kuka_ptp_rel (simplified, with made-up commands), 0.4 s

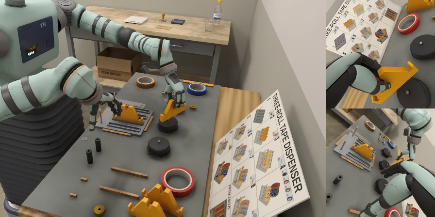R joints 50 70 -28 104 127 -87 -8, 482 -245 190, 0 0 -100, 32 95 0, 81, tips 13 -10 103, 18 89 104, 3 90 105. L joints 77 21 -48 65 73 -80 43, 640 -5 135, -1 4 -100, -86 51 3, 9, tips 13 -29 105, 20 -50 106, 6 -50 106. Torso joints 237. Base. Camera 775 -786 621, -18 82 -54, 97 25 5

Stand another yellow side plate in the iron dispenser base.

L: PTP_REL {A1 -1.33, A2 2.25, A3 0.56, A4 10.30, A5 9.11, A6 -5.65, A7 -8.25}
L: GRIP(0.0)
